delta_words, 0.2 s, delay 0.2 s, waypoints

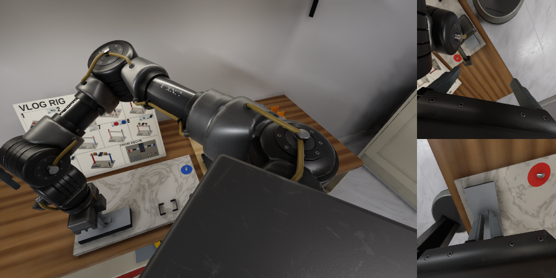R -314 558 214, 0 100 0, -34 0 94, 13. L -419 329 148, 0 100 0, -47 0 -88, 110. Base. Head -62 45. Camera 614, 0 71 70, 100 0 0

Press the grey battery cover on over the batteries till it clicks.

R down 3 near 1 tipaway 0 close 13 L right 1 near 1 B500500500 E500500
